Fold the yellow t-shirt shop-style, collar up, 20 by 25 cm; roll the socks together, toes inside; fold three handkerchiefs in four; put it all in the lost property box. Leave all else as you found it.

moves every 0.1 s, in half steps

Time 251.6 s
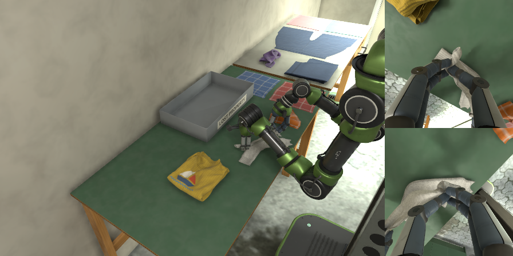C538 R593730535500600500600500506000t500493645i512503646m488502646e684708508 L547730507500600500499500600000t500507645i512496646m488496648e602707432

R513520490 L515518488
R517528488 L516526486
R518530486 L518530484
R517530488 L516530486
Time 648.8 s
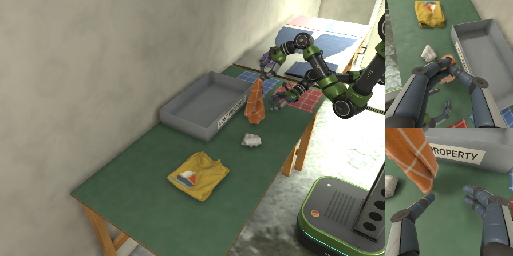C538 R594729586423562517521500598054t500464646i512535647m488535646e727684584 L575678574441575469447494585000t500506645i512495647m488496647e656682513

R459498513
R465498507
R470498500
R475498493
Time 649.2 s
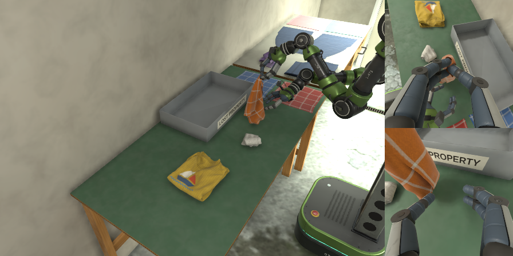C538 R588729588423562516520500598054t500464646i512535647m488535646e720684585 L575678574441575469447494585000t500506645i512495647m488496647e656682513

R481500490
R482498488
R484498488
R488498487
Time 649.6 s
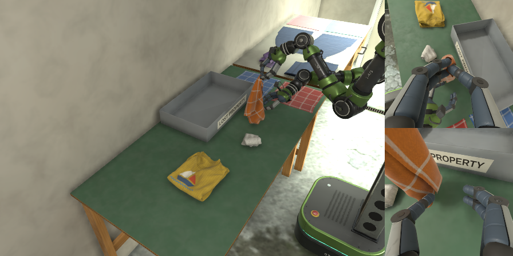C538 R585729586423562516520500598054t500464646i512535647m488535646e717683585 L575678574441575469447494585000t500506645i512495647m488496647e656682513

R490500487
R490498487
R493498491
hold
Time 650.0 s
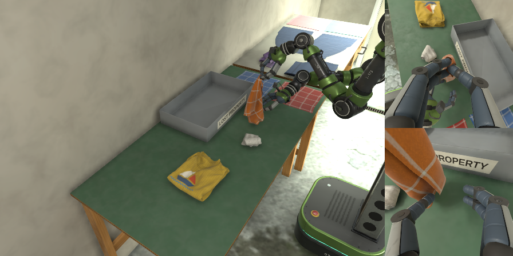C538 R583729584423562516520500598054t500464646i512535647m488535646e715683585 L575678574441575469447494585000t500506645i512495647m488496647e656682513

hold
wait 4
R504500501
hold
hold
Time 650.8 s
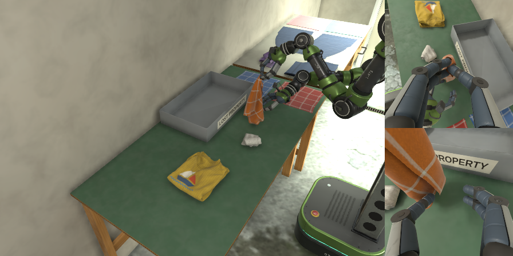C538 R583729584423562516520500598054t500464646i512535647m488535646e715683585 L575678574441575469447494585000t500506645i512495647m488496647e656682513

R502498500
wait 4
R496498499
R490500499
R482500502
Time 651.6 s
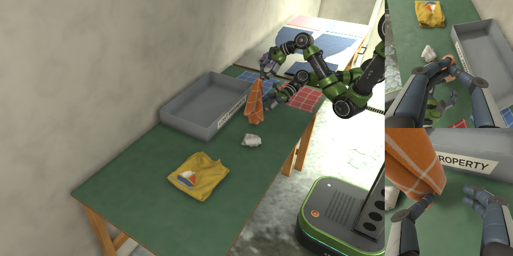C538 R582729584423562516520500598054t500464646i512535647m488535646e715683585 L575678574441575469447494585000t500506645i512495647m488496647e656682513

R479502507
R477502511
R477502513
R480500515
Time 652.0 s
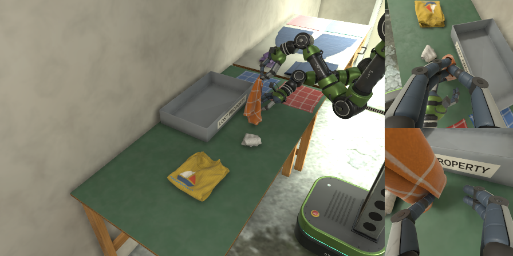C538 R579730586423562516520500598054t500464646i512535647m488535646e711682585 L575678574441575469447494585000t500506645i512495647m488496647e656682513

R482498514
R487498512
hold
hold
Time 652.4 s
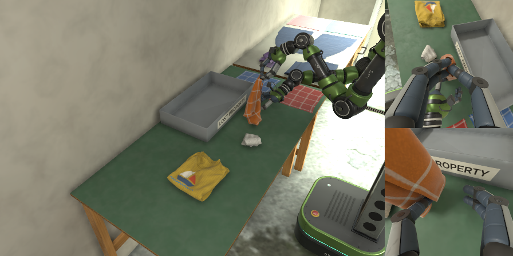C538 R576730588423562516520500598054t500464646i512535647m488535646e708681586 L575678574441575469447494585000t500506645i512495647m488496647e656682513

hold
hold
hold
hold
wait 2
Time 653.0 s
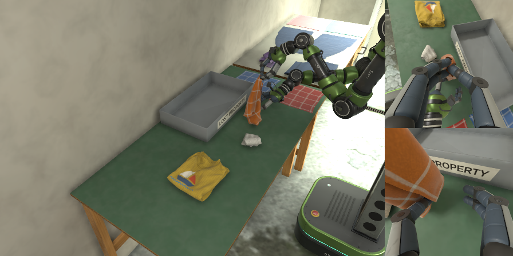C538 R576730588423562516520500598054t500464646i512535647m488535646e708681586 L575678574441575469447494585000t500506645i512495647m488496647e656682513

hold
hold
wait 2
R496494502
R493492507
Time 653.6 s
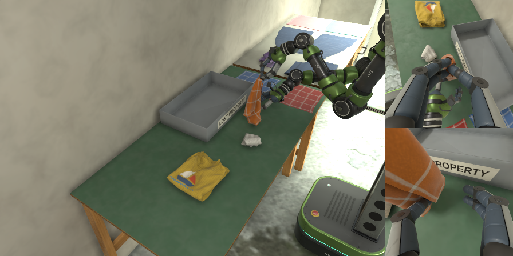C538 R576730588423562516520500598054t500464646i512535647m488535646e708681586 L575678574441575469447494585000t500506645i512495647m488496647e656682513

R487488512502498502500
R489488511
R493492507
R496496502500500500500
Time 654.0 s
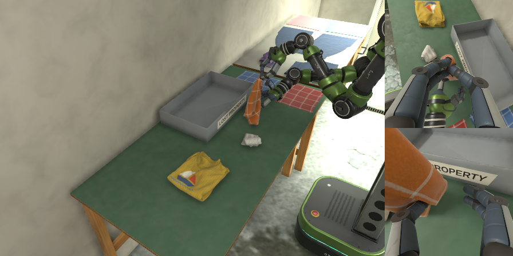C538 R574728590422561516519499598054t500464646i512535647m488535646e706681587 L575678574441575469447494585000t500506645i512495647m488496647e656682513

R500498500
hold
hold
R502498500
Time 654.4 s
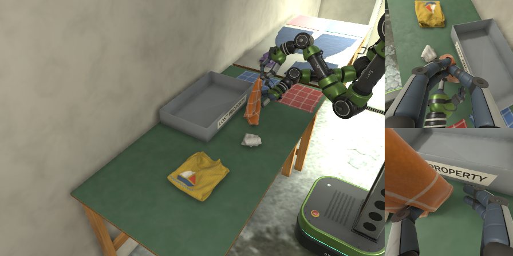C538 R574728590423561516520500598054t500464646i512535647m488535646e705680587 L575678574441575469447494585000t500506645i512495647m488496647e656682513

hold
hold
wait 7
Rt500505500i500495500m500495500
hold
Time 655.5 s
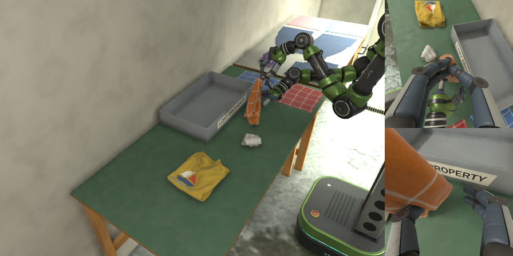C538 R574728590423561516520500598054t500464646i512535647m488535646e705680587 L575678574441575469447494585000t500506645i512495647m488496647e656682513

Rt500505500i500495500
Rt500505500i500495500m500495500
Rt500505500i500495500m500495500
Rt500505500i500495500m500495500
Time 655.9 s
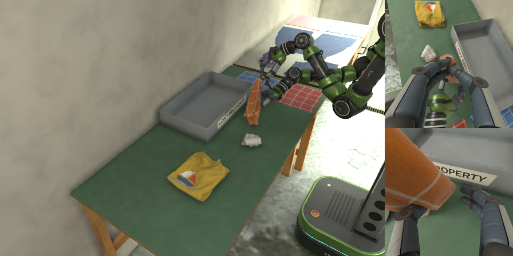C538 R574728590423561516520500598041t500471646i512528647m488529646e705680587 L575678574441575469447494585000t500506645i512495647m488496647e656682513

Rt500505500i500495500m500495500
Rt500505500i500495500m500495500
Rt500505500i500495500m500495500
Rt500505500i500495500m500495500
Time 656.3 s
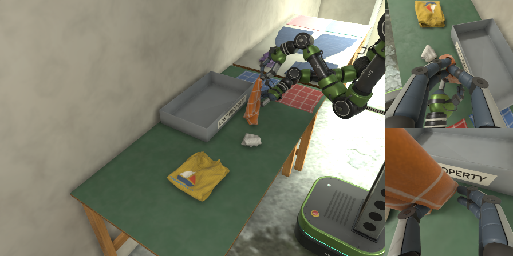C538 R574728590423561516520500598029t500477646i512523647m488523646e705680587 L575678574441575469447494585000t500506645i512495647m488496647e656682513

Rt500505500i500495500m500495500
Rt500505500i500495500m500495500
Rt500505500i500495500m500495500
Rt500505500i500495500m500495500
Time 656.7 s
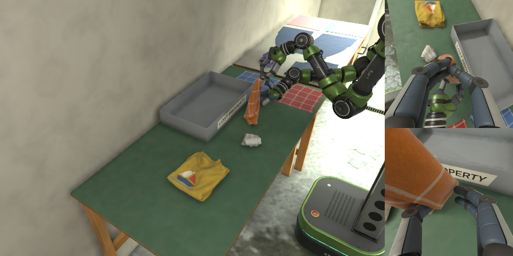C538 R574728590423561516520500598018t500483646i512517647m488518646e705680587 L575678574441575469447494585000t500506645i512495647m488496647e656682513

Rt500505500i500495500m500495500
Rt500505500i500495500m500495500
Rt500505500i500495500m500495500
Rt500505500i500495500m500495500
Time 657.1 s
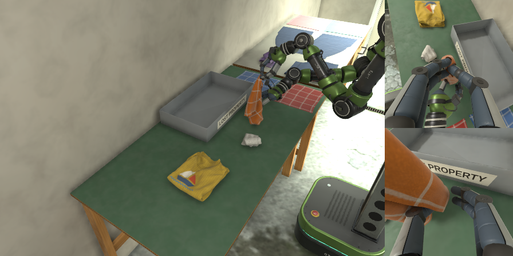C538 R574728590423561516520500598006t500488646i512512647m488512647e705680587 L575678574441575469447494585000t500506645i512495647m488496647e656682513

Rt500505500i500495500m500495500
Rt500505500i500495500m500495500
R502498498t500505500i500495500m500495500
R501498496t500506500i500494500m500495500
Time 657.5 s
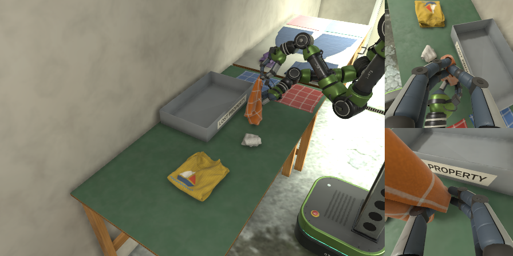C538 R574728590423561516520500598000t500494646i512507647m488507647e705680587 L575678574441575469447494585000t500506645i512495647m488496647e656682513

R503498494i500494500m500494500
R503498494t500503499i500494499m500493499
R503498494t500508496i500493497m500494497
R501498494t500514493i500489495m500490495
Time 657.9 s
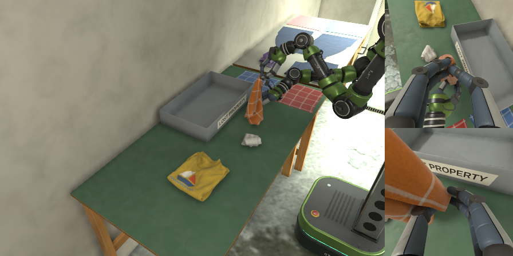C538 R574728589423561516520500598000t500493647i512505648m488505648e706680586 L575678574441575469447494585000t500506645i512495647m488496647e656682513

R501500494t500518491i500486493m500487494
R501500494
R501500492
R501498492
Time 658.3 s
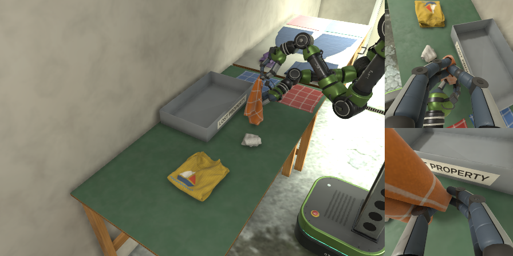C538 R574728588423561516520500598000t500495647i512504648m488504647e706680586 L575678574441575469447494585000t500506645i512495647m488496647e656682513

R501498492
R501498492
R501498490
R501498490
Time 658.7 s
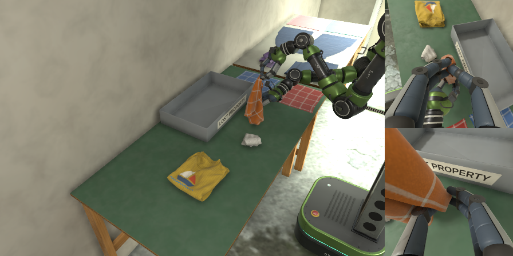C538 R574728587423561516520500598000t500495647i512504648m488504647e705680586 L575678574441575469447494585000t500506645i512495647m488496647e656682513

R501498490
R499498490
R499498490
R499498492
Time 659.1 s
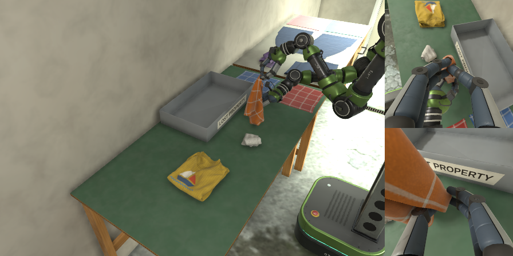C538 R573728585423561516520500598000t500495647i512504648m488504647e705680586 L575678574441575469447494585000t500506645i512495647m488496647e656682513

R501498492
R501498494
R501498494
hold
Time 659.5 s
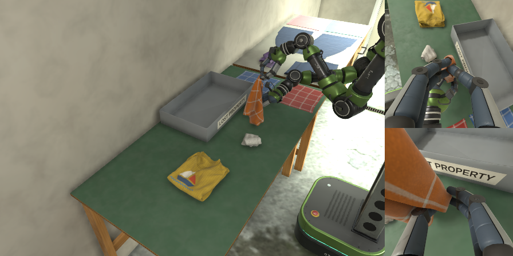C538 R573728584423561516520500598000t500495647i512504648m488504647e705680585 L575678574441575469447494585000t500506645i512495647m488496647e656682513

hold
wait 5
R502496500 L502496500
R502488500e498490500 L502488500e498488502
R502474500e498474500 L502472500e498474502
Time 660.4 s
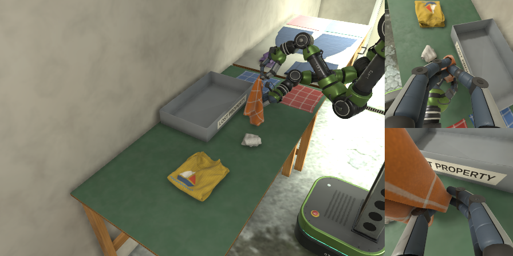C538 R573727584423561516520500598000t500495647i512504648m488504647e705680585 L575677574441575468447494585000t500506645i512495647m488496647e656682513

R502456500e498458500 L502454500e498458502
R502440500e500448500 L502438498e497448504
R504432499e500446500 L502432498e495444507
R504434499e500444500 L502434500e497444506
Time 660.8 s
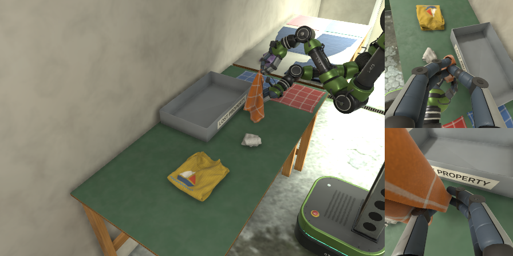C538 R573719584423561516520500598000t500495647i512504648m488504647e705673585 L575669573441575469447494585000t500506645i512495647m488496647e655674514

R502440500e498444500 L502442500e498444502
R502444500e496444501 L502444500e498444502
R502444498e496444501 L502444500e500444502
R502444498e498444500 L502444500e500444500
